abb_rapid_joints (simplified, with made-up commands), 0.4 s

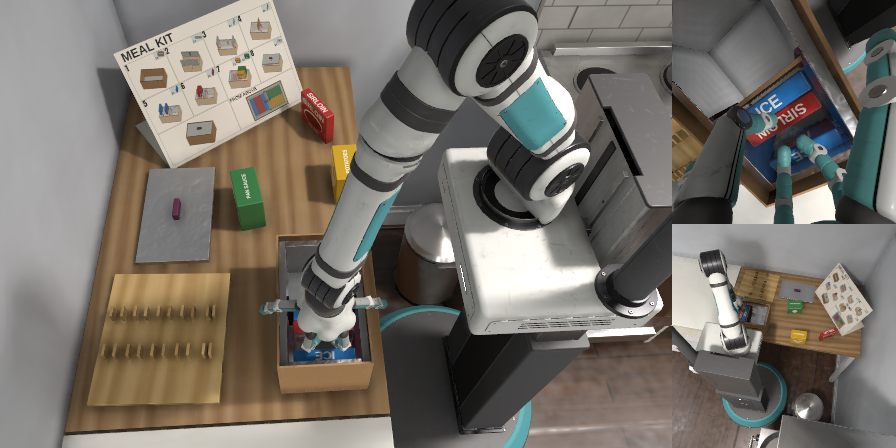R joints -25 29 135 -23 19 -43, 385 121 137, 2 -13 -99, -1 99 -13, 34, tips 0 -27 147, 112 -36 129, 14 19 146, -14 19 147, -108 -35 132. Torso joints 892. Base. Camera 421 544 1112, -6 -56 -83, -100 6 3
MoveAbsJ [-25.4,29.5,135.2,-22.8,18.6,-43.1], v10, fine, tool0;
g_MoveTo 33.5;
Set_thumb [0.0,-26.7,147.1];
Set_index [111.8,-36.1,129.4];
Set_middle [13.8,19.1,145.7];
Set_ring [-14.1,19.4,146.8];
Set_little [-107.7,-35.0,131.8];
Set_torso [891.6];
Set_base [0.0,0.0,0.0];

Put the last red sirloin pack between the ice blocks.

MoveAbsJ [-20.3,21.8,137.7,-0.1,20.5,-70.0], v300, fine, tool0;
g_MoveTo 34.0;
Set_thumb [0.0,-24.9,146.6];
Set_index [112.9,-36.1,129.4];
Set_middle [14.7,19.8,146.7];
Set_ring [-15.1,20.5,146.8];
Set_little [-112.8,-36.8,128.9];
Set_base [-0.1,0.1,0.0];
